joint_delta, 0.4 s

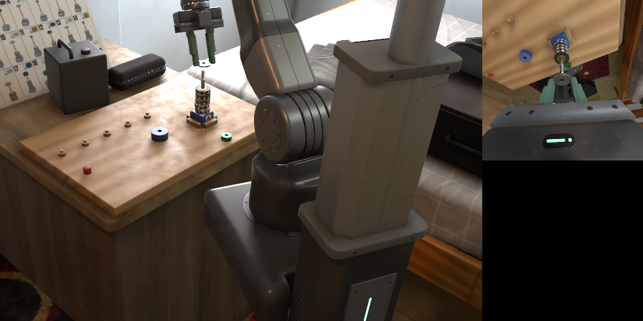R joints -6 50 68 1 87 2, 560 -10 197, -42 -3 -91, 7 -100 0, 31. Torso joints 453. Base. Camera -689 450 797, 75 -35 -55, -38 -92 6

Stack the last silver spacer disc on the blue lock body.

R500518508500474500469 B500500500
